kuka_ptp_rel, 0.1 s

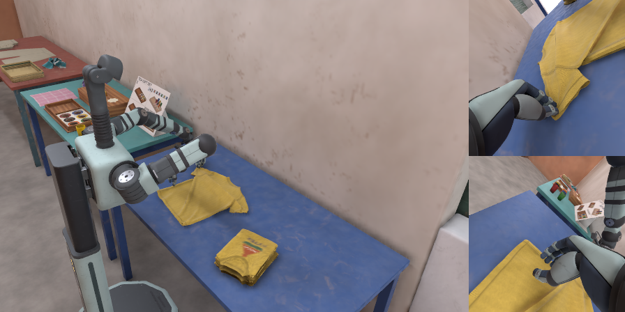R joints 111 8 55 110 15 -5 -72, 356 96 101, -11 1 -99, 5 100 1, 22, tips 13 22 104, 17 56 105, 3 57 106, -11 57 102. L joints 91 36 38 52 -2 -46 -86, 599 278 16, -8 -11 -99, -55 84 -5, 0, tips 14 -33 106, 18 -43 106, 4 -40 105, -11 -39 102. Torso joints 735. Base. Camera -253 -1327 1151, 48 71 -51, 83 -55 2

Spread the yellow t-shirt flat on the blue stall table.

R: GRIP(22.0)
L: GRIP(8.8)
L: SET_thumb({thumb_x -1.4, thumb_y 16.5, thumb_z 5.0})
L: SET_index({index_x 0.1, index_y -12.2, index_z 3.0})
L: SET_middle({middle_x -0.4, middle_y -7.5, middle_z 1.6})
L: SET_ring({ring_x -0.5, ring_y -4.8, ring_z -0.1})
